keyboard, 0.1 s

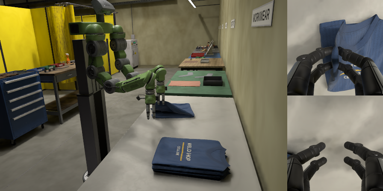R 24 521 1319, 0 100 0, 6 0 100, 38, tips 18 -27 147, 18 27 147, -18 27 146, -18 -27 147. L 110 529 1603, 1 100 9, 13 -9 99, 1, tips 19 8 145, 18 -9 144, -18 -11 145, -18 9 144. Base. Camera 1448, -1 28 96, 100 5 0

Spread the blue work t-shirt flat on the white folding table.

R> d1 f1 w7 L> d5 r8 w9 k1 e1 x1
